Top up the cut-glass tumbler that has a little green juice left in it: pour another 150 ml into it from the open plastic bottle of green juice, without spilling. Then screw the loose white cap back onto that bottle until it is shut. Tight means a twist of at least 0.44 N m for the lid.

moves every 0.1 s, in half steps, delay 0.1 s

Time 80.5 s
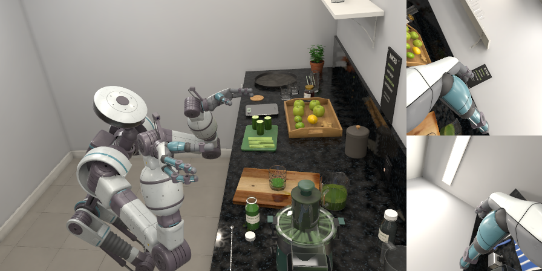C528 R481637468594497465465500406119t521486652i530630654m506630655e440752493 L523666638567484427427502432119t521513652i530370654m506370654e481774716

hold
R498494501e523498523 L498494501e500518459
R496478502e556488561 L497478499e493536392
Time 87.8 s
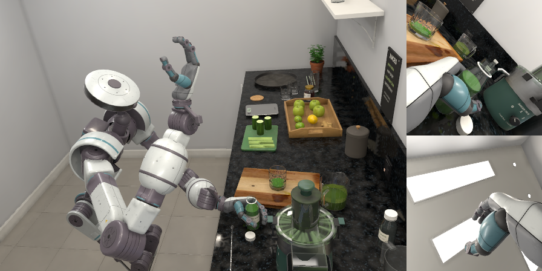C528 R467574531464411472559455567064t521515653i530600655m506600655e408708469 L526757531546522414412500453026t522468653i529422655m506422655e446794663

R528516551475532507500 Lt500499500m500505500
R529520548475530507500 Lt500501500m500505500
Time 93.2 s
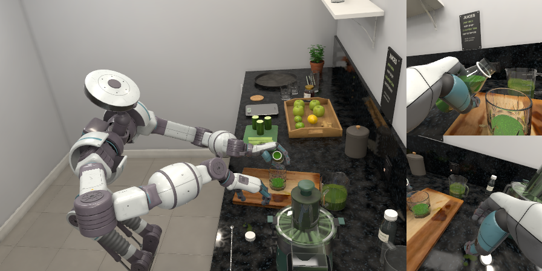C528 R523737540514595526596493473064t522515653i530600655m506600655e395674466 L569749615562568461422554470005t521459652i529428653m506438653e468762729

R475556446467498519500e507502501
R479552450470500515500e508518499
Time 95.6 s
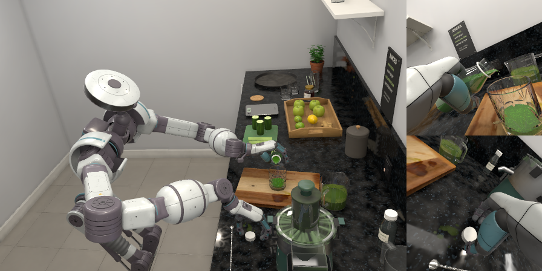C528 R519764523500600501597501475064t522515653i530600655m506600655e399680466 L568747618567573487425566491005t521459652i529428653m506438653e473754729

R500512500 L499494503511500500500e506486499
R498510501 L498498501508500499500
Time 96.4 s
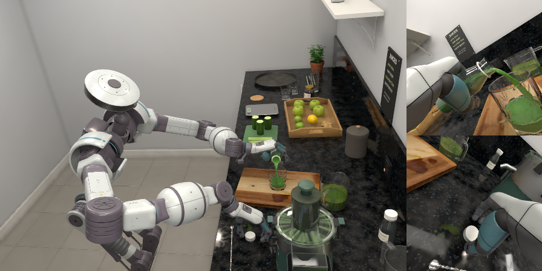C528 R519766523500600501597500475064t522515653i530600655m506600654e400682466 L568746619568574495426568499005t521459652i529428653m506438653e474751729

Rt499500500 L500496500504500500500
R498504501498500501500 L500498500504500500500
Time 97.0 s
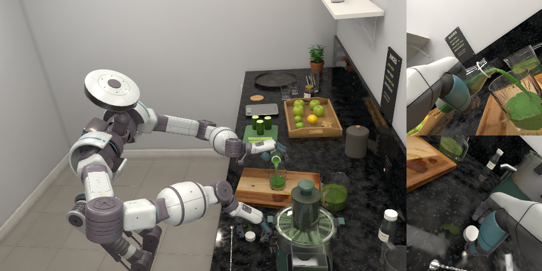C528 R519766523500600500597500475064t521516653i530600655m506600654e400681466 L569746620568573498427568501005t521459652i529428653m506438653e475750729

L500496500504500500500
L500498500504500500500
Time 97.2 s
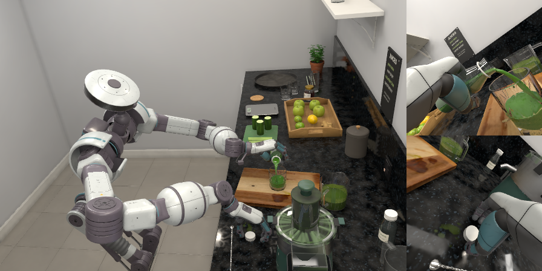C528 R519766523500600500597500475064t521516653i530600654m506600654e400681466 L569746620568573499427568502005t521459652i529428653m506438653e475750729

Ri500500501 L500496500504500500500
R499502498 L500498500504500498500
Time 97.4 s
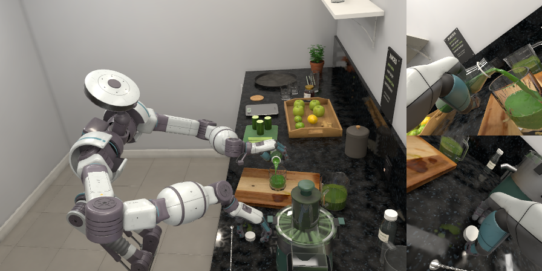C528 R519766523500600500597500475064t521516653i530600654m506600654e400681466 L569745620568573500427568504005t521459652i529428653m506438653e475749729

L500496500504500498500
Ri499500500 L500498500504500500500
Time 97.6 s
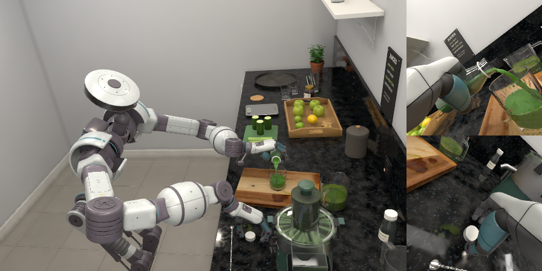C528 R519766523500600500597500475064t521516653i531600655m506600654e400681466 L569745620569572501428569504005t521459652i529428653m506438653e476749728

L500496500504500500500
L499498498504500500500
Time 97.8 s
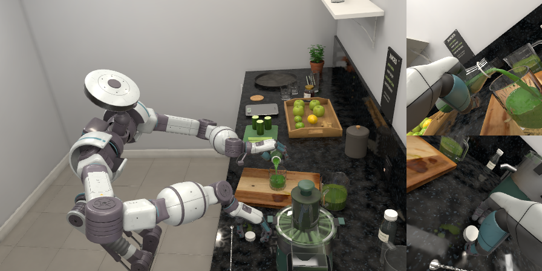C528 R519766523500600500597500475064t521516653i530600655m506600654e400682466 L569745620569572502428569506005t521459652i529428653m506438653e476749728

Rt501500500 L500498500504500500500
L500498500504500500500
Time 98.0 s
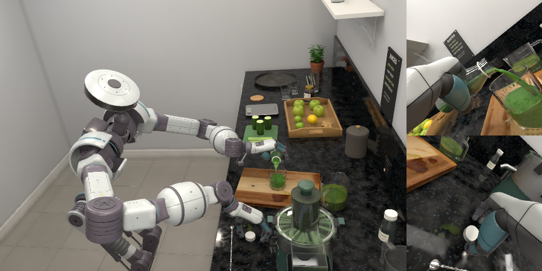C528 R519766523500600500597500475064t521516653i530600655m506600654e400682466 L569745620569572503428569507005t521459652i529428653m506438653e476749728

L500498500504500500500
hold
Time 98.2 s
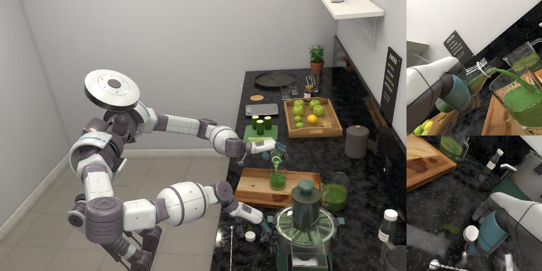C528 R519766523500600500597500475064t521516653i530600655m506600654e400682466 L569744620569572504428569508005t521459652i529428653m506438653e476748728

L500498500502500499500
L500500500502500499500
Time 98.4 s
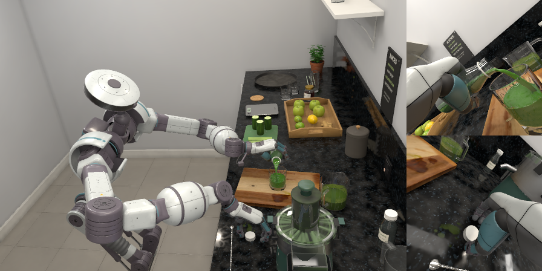C528 R519766523500600500597500475064t521516653i530600655m506600654e400682466 L569744620569572505428569508005t521459652i529428653m506438653e476748728

Le503494503
hold
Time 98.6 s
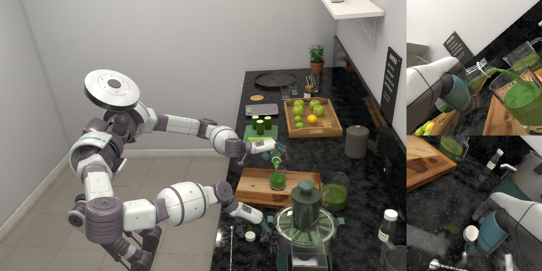C528 R519766523500600500597500475064t521516653i530600655m506600654e400682466 L569744620570572505428569509005t521459652i529428653m506438653e476748728

L500498500
hold
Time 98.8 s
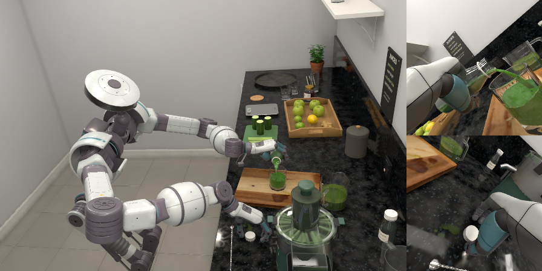C528 R519766523500600500597500475064t521516653i530600655m506600654e400682466 L569745620570572505428569509005t521459652i529428653m506438653e477747728

hold
hold
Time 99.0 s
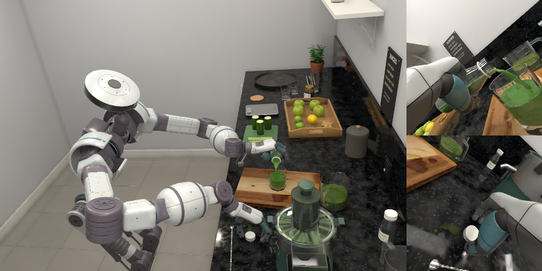C528 R519766523500600500597500475064t521516653i530600655m506600654e400682466 L569744620570572505428569509005t521459652i529428653m506438653e477747728

hold
Ri500500499
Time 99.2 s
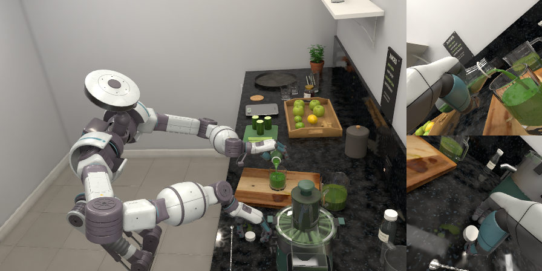C528 R519766523500600500597500475064t521516653i530600655m506600654e400682466 L569744620570572505428569509005t521459652i529428653m506438653e477747728

hold
hold
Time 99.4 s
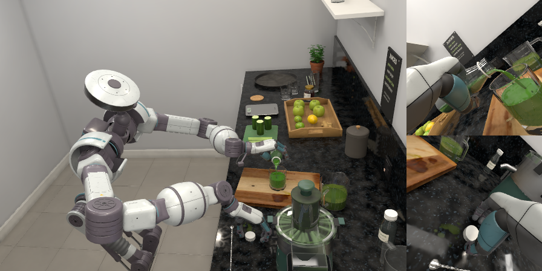C528 R519766523500600500597500475064t522516653i530600654m506600654e400682466 L569744620570572505428569509005t521459652i529428653m506438653e477747728

Rt500499500i500500501
L500500500498500501500
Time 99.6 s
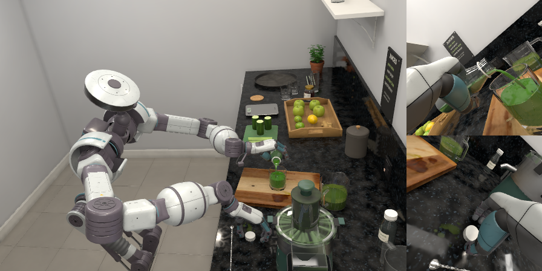C528 R519766523500600500597500475064t522516653i530600654m506600654e400682466 L569744620569572505428569509005t521459652i529428653m506438653e477747728

L499502498492500501500
R500500500 L499506498484500503500
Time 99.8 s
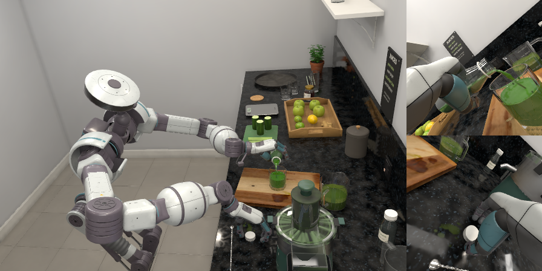C528 R519766523500600500597500475064t522516653i530600655m506600654e400682466 L569744620569572504428569508005t521459652i529428653m506438653e477747728

L498508496476500504500
Rt500501500 L498512496470500506500e484524504
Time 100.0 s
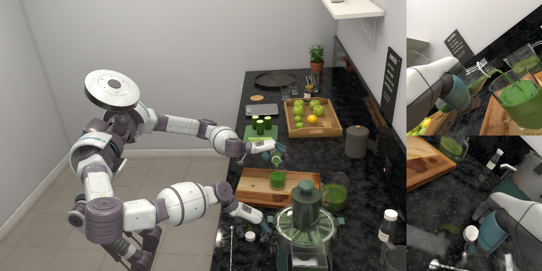C528 R519766523500600500597500475064t521515653i530600655m506600654e400682466 L569745620569573500427569503005t521459652i529428653m506438653e476749728

L499512494467500505500e484524503
L499510494466500506500e483526501
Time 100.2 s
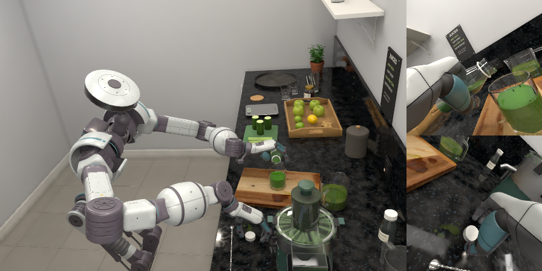C528 R519766523500600500597500475064t521516653i530600655m506600654e400682466 L568746619567574491426567496005t521459652i529428653m506438653e474751729

L499508494466500506500e483528501
L498506494466500506500e483528501
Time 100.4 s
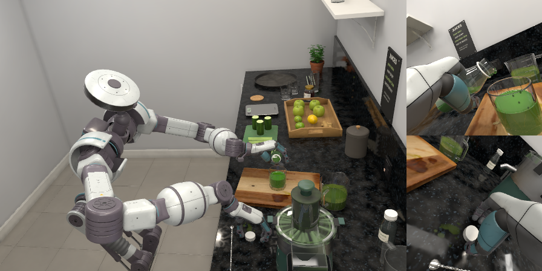C528 R519766523500600500597500475064t522516653i530600655m506600654e400682466 L568747618565574482424564487005t521459652i529428653m506438653e473754729

Ri500500499 L498504494467500505500
L498504496469500504500
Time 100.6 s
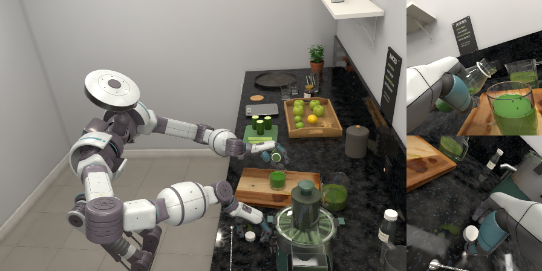C528 R519766523500600500597500475064t522516653i530600655m506600654e400682466 L568748617564572473423560480005t521459652i529428653m506438653e471757729

L500504496476500504500
Ri500501500 L499502498482500503500
